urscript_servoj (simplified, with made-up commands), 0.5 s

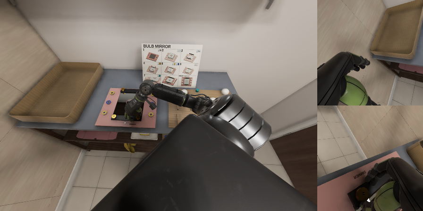R joints 18 39 -26 108 68 -75 -43, 400 -165 43, 1 0 -100, 26 97 0, 36, tips 11 19 124, 24 71 125, 6 70 125, -10 40 66, -21 39 60. L joints 114 62 -73 111 86 -97 48, 443 273 449, 0 0 -100, -100 0 0, 96, tips 15 12 123, 21 -106 124, 4 -106 125, -13 -107 122, -28 -104 102. Torso joints 461. Base. Head -44 55. Camera 76 -50 619, 41 -40 -82, -69 -72 0
right: servoj([0.3061, 0.6892, -0.4618, 1.8928, 1.1929, -1.3122, -0.7476])
right: rq_move(158)
right: set_thumb([0.011, 0.019, 0.124])
right: set_index([0.024, 0.071, 0.125])
right: set_middle([0.006, 0.070, 0.125])
right: set_ring([-0.010, 0.040, 0.066])
right: set_little([-0.021, 0.039, 0.060])
left: servoj([1.9939, 1.0844, -1.2811, 1.9400, 1.5079, -1.6941, 0.8376])
left: rq_move(0)
left: set_thumb([0.015, 0.012, 0.123])
left: set_index([0.021, -0.106, 0.124])
left: set_middle([0.004, -0.106, 0.125])
left: set_ring([-0.013, -0.107, 0.122])
left: set_little([-0.028, -0.104, 0.102])
set_torso([0.461])
set_base([0.000, 0.000, 0.0000])
set_head([-0.7679, 0.9613])

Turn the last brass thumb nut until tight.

right: servoj([0.2417, 0.7447, -0.4014, 1.9121, 1.2467, -1.3051, -0.7952])
right: rq_move(171)
right: set_thumb([0.015, 0.023, 0.124])
right: set_index([0.024, 0.070, 0.125])
left: servoj([1.9908, 1.0821, -1.2834, 1.9360, 1.5049, -1.6906, 0.8361])
set_base([0.000, 0.000, 0.0008])
set_head([-0.7653, 0.9605])
